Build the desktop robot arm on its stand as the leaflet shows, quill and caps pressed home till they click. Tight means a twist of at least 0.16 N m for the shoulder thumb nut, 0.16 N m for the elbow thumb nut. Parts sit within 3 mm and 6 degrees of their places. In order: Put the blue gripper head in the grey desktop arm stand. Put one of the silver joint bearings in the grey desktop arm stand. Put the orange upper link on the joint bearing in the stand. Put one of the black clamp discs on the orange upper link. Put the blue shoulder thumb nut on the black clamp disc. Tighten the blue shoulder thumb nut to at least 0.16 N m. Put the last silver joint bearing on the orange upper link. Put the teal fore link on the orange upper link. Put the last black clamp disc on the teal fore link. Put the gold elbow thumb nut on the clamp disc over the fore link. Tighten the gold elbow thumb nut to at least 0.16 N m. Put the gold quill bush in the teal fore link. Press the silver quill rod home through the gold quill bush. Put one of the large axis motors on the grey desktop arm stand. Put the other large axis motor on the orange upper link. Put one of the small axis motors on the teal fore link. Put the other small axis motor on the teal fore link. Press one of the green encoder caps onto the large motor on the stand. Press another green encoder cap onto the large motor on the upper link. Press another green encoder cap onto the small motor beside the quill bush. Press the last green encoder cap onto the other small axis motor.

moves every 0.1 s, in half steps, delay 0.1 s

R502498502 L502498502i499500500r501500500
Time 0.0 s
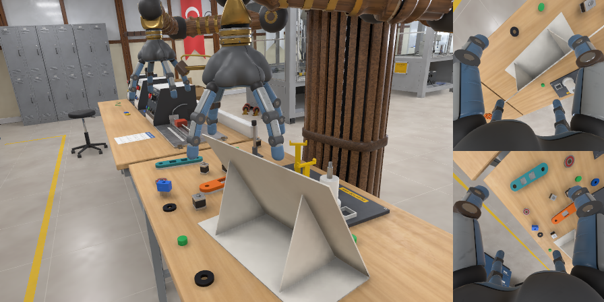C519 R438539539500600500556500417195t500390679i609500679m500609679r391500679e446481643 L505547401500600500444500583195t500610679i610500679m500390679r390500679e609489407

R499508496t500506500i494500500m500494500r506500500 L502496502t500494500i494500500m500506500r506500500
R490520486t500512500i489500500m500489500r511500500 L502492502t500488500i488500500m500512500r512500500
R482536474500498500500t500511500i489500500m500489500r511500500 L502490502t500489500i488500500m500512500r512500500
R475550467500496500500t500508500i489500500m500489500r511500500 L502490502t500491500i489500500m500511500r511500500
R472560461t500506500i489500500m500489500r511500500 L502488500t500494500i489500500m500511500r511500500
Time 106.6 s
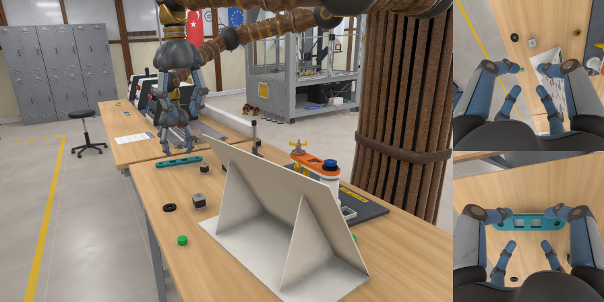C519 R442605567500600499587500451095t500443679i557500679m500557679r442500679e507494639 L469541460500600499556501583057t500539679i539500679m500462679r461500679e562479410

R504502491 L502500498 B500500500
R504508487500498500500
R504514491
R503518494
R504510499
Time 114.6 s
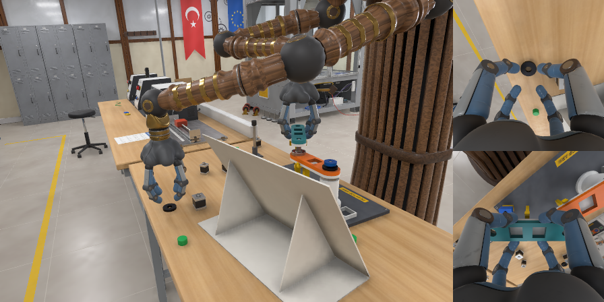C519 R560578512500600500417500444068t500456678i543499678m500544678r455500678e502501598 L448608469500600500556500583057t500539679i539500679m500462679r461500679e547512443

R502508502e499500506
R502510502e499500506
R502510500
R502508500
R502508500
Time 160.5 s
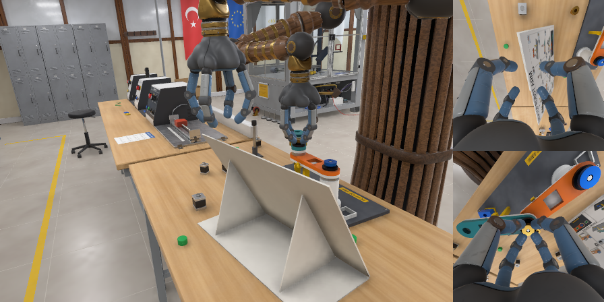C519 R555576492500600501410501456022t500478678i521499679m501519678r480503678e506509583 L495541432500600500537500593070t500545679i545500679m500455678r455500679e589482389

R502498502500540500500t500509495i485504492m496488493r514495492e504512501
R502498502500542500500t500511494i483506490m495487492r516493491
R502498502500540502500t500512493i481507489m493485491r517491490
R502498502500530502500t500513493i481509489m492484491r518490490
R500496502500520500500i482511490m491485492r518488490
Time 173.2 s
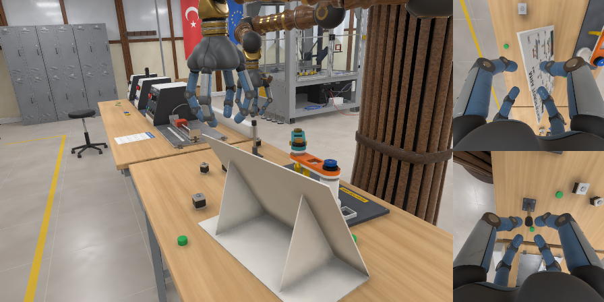C519 R526572578500600500402500522042t500469679i531500679m500532679r469500679e531483680 L495541433500600500537500593070t500545679i545500679m500455678r455500679e589482389

R502498500
hold
R502502500t500502500i497500500m500497500r503500500
R502518500t500504500i495500500m500494500r505500500
R502536500t500504500i495500500
R502538500t500504500i494500500m500494500r505500500
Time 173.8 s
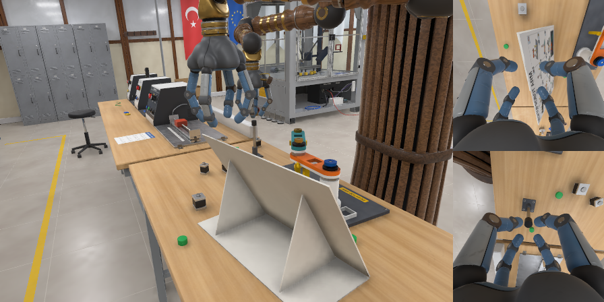C519 R526573578500600500402500522038t500471679i529500679m500529679r471500679e531484680 L495541433500600500537500593070t500545679i545500679m500455678r455500679e589482389

R502530502498500502500t500504500i494500500m500494500r505500500
R502522500t500504500i494500500m500494500r505500500
R504514501t500504501i494500500m500494500r505500500
Rt500504500i494500499m500494499r505500499
R502500500t500505500i494500500m500494500r506500500
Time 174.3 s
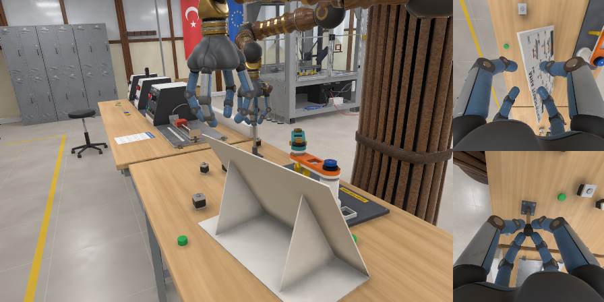C519 R526582578500600499402500522023t500477679i521500679m500521680r478500679e532490680 L495541433500600500537500593070t500545679i545500679m500455678r455500679e589482389

Rt500506500i497500500m500494500r503500500
Rt500503498i495500497m500495497r505500497
Rt500508494i486500491m500486491r513500492
Rt500513491i479500486m500479485r521500487
R502492500t500515491i478501486m500478486r521500487
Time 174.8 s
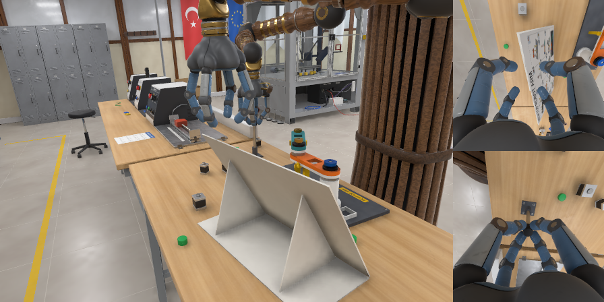C519 R526582578500600499402500522017t500480679i518500679m500517679r481500679e532490680 L495541433500600500537500593070t500545679i545500679m500455678r455500679e589482389

R502474500t500514492i479501487
R502452500e494468497
R504426499e492448497
R507408493e491442492
R516404478e479446480
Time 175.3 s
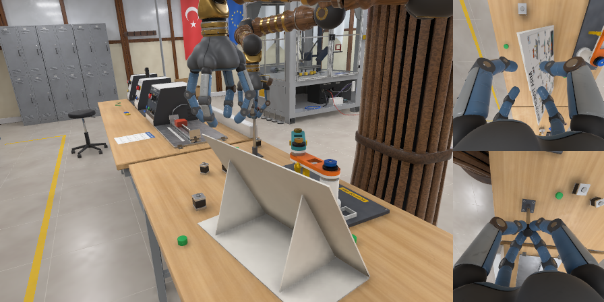C519 R526572577499600499402500522015t500481678i517500678m500516678r482500678e531483680 L495541433500600500537500593070t500545679i545500679m500455678r455500679e589482389

R527410464e466452462 Le496500501
R538424448e454460439
R548434433502500498500e441466422
R554446424e436468405
R557454421
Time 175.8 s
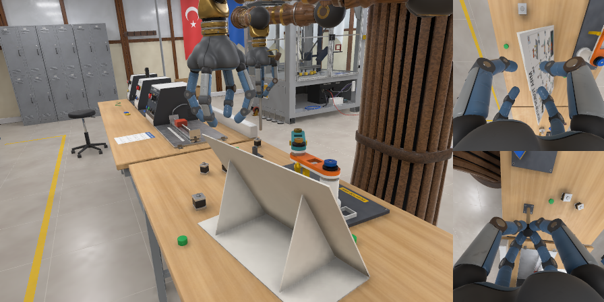C519 R534549566499600500402499522015t500481678i517500678m500516678r482500678e522470669 L495541433500600500537500593070t500545679i545500679m500455678r455500679e589482389

R559460419
R561468417
R559468417e457480379
R559470419e466476380
R554478426e476482392
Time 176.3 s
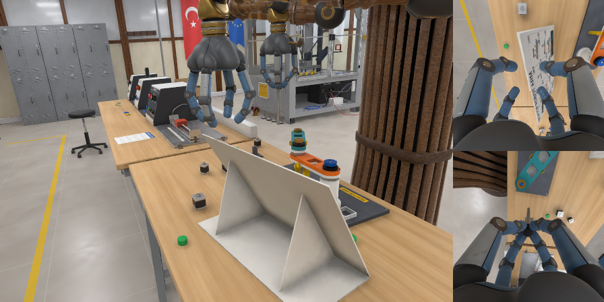C519 R549538543499600501402499522015t500481678i517500678m500516678r482500678e506462636 L495541433500600500537500593070t500545679i545500679m500455678r455500679e589482389

R545488439
R531502463
R517514485
R507512497
hold
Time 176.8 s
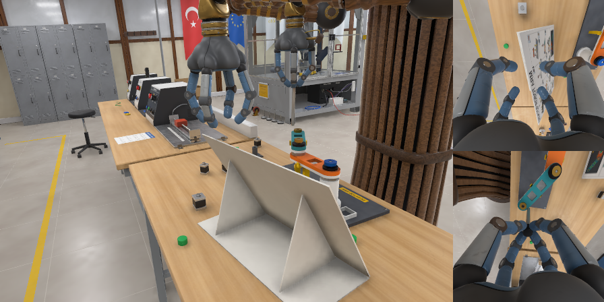C519 R559537529500600501402499522015t500481678i517500678m500516678r482500678e502460614 L495541432500600500537500593070t500545679i545500679m500455678r455500679e589482389

hold
hold
hold
hold
R501498504
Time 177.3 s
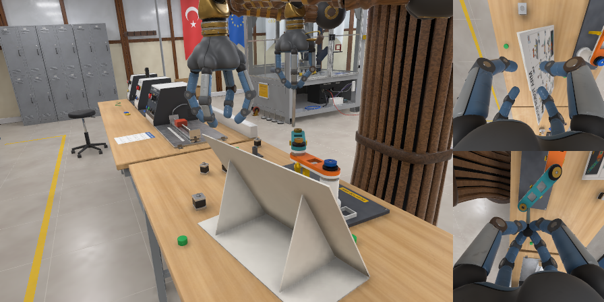C519 R559538528500600501402500522015t500481678i517500678m500516678r482500678e501460614 L495541432500600500537500593070t500545679i545500679m500455678r455500679e589482389

R501498506
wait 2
R502500502
hold
R503498505
R507498507
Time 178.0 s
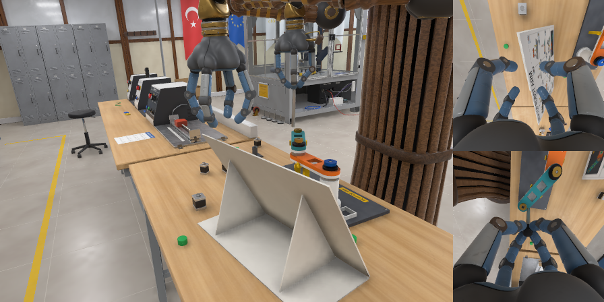C519 R559538529500600501402500522015t500481678i517500678m500516678r482500678e501460614 L495541432500600500537500593070t500545679i545500679m500455678r455500679e589482389

R511500508498500498500
R513500508i480500488m500480488r521500487
R512500510
R511500508
R511502506
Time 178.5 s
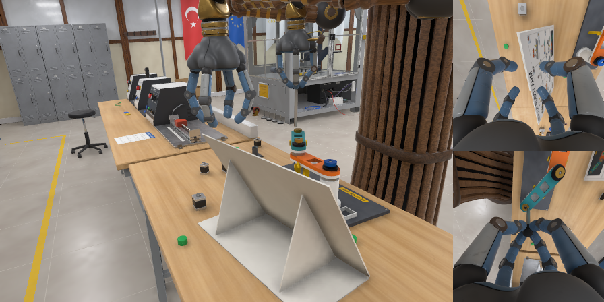C519 R561538530501600500402501522015t500481678i517499678m500516678r482500678e501461615 L495541432500600500537500593070t500545679i545500679m500455678r455500679e589482389

R511504504
R511504504
R507504505
R503506507
R501510506
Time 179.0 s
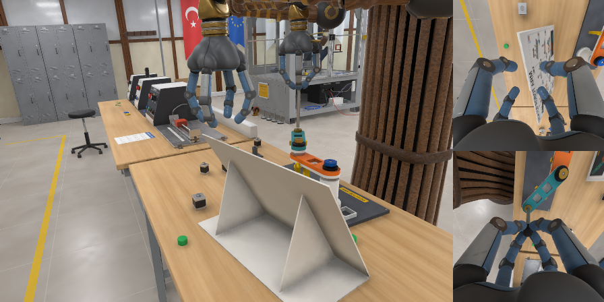C519 R563539531501600500402501522015t500481678i517499678m500516678r482500678e501462614 L495541432500600500537500593070t500545679i545500679m500455678r455500679e589482389

R501510506
R501508504
R502506502
R502506502
R502508502
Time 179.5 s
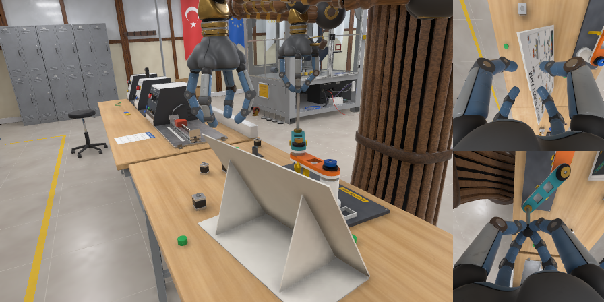C519 R563542531501600500402501522015t500481678i517499678m500516678r482500678e501463614 L495541432500600500537500593070t500545679i545500679m500455678r455500679e589482389

hold
hold
hold
R504510503
R504526503e498514500
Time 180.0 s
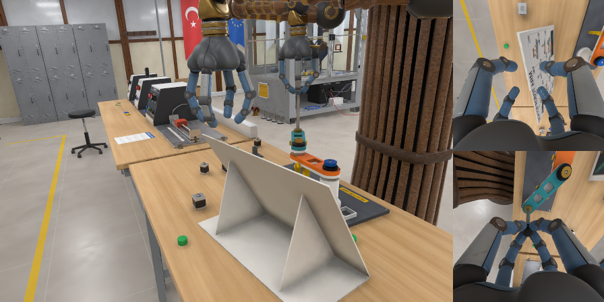C519 R563543531501600500402501522015t500481678i517499678m500516678r482500678e501464614 L495541432500600500537500593070t500545679i545500679m500455678r455500679e589482389

R502542502e498522498
R502554502e499532494
R502560502
R501560504
R501554504
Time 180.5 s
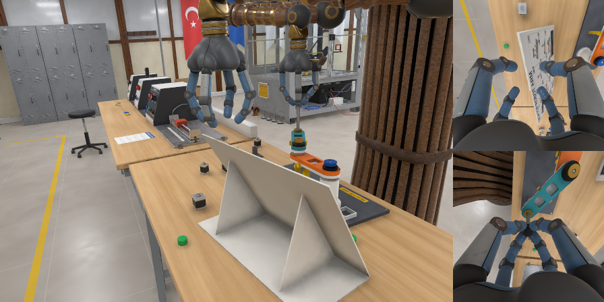C519 R563556531501600500402501522015t500481678i517499678m500516678r482500678e500471612 L495541432500600500537500593070t500545679i545500679m500455678r455500679e589482389

R501546504500500502500
R502532502
R502520502
R502514502e499504504
R502510502
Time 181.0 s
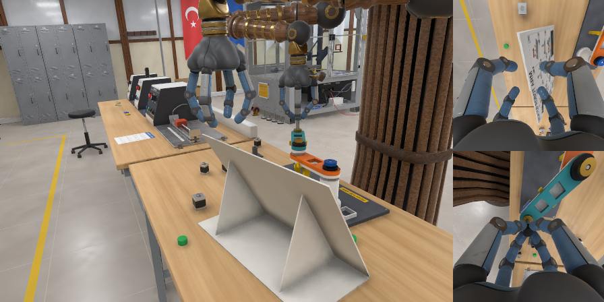C519 R563567531501600500402501522015t500481678i517499678m500516678r482500678e500480612 L495541432500600500537500593070t500545679i545500679m500455678r455500679e589482389

R502506502m499480488r521499487
hold
hold
hold
R502502502
R501508504498500500500
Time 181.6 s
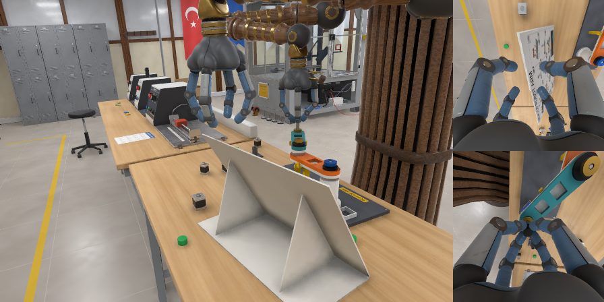C519 R563569531501600500402501522015t500481678i517499678m500516678r482500678e500480611 L495541432500600500537500593070t500545679i545500679m500455678r455500679e589482389

R501514504
R501516504
R500514502500500500500
R500518502
hold
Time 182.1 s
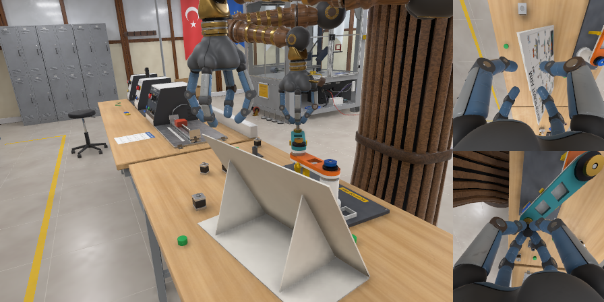C519 R563571531501600499402501522015t500481678i517499678m500516678r482500678e500482612 L495541432500600500537500593070t500545679i545500679m500455678r455500679e589482389

Ri479501488m500479488r521500489
R499508504
R499500504
R501496504
R502492502
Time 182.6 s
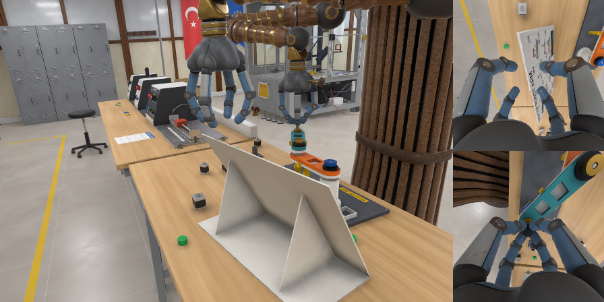C519 R563571531501600500402501522015t500481678i517500678m500516678r482500678e500482613 L495541432500600500537500593070t500545679i545500679m500455678r455500679e589482389

R502494502
R502500502
hold
R502500502
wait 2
Rt500510495i484500491m500484491r516500491 L493496517
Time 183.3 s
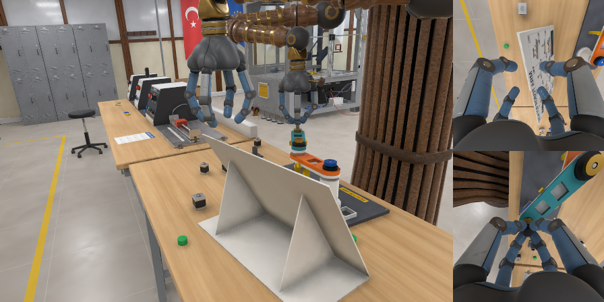C519 R563571531501600500402501522015t500481678i517500678m500516679r482500678e500482612 L495541432500600500537500593070t500545679i545500679m500455678r455500679e589482389

R502496502t500504498i494500497m500494497r506500497 L482494531
Rt500499500i501500500m500501500r499500500 L473494548
R501494504i501500500m500501500r499500500 L465496559e450496532
R500476502t500498500i502500500m500502500r498500500 L462502566e445496537
R498458500t500498499i502500499m500502499r498500499 L460506568e444502541
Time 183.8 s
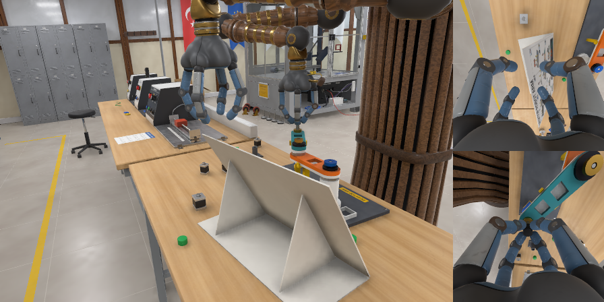C519 R563571531501600500402501522019t500479679i519499679m500518679r480500679e500482613 L489541442500600500537500593070t500545679i545500679m500455678r455500679e581482394

R487456494t500494499i507500499m500507499r494500499 L462514566e441508544
R473464483t500489500i512500500m500513500r489500500e500472510 L463524562e445516545
R452488471t500485501i517500501m500518501r485500501e503486509 L465536559e452524544
R434514462500502500500t500483501i519501501m500519501r482500501e501502506 L468542555e458524541
R422538468i515501501m500515501r486500501e502520513 L474558546e465528536
